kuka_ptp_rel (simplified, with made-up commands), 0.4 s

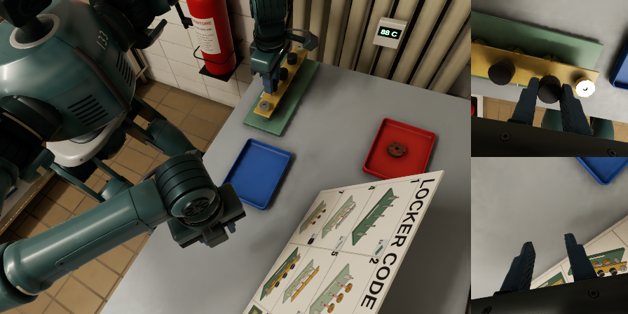R joints 112 36 -103 92 -73 90 92, 487 -166 127, 0 0 -100, 61 79 0, 38. L joints 99 52 -87 109 99 -97 -124, 426 222 101, -1 0 -100, -4 -100 0, 27. Torso joints 263. Base. Camera 650 -254 655, -33 39 -86, 89 44 -14

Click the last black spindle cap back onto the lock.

L: PTP_REL {A1 -1.17, A2 0.19, A3 -0.45, A4 0.39, A5 -1.13, A6 1.07, A7 0.02}
L: GRIP(0.0)
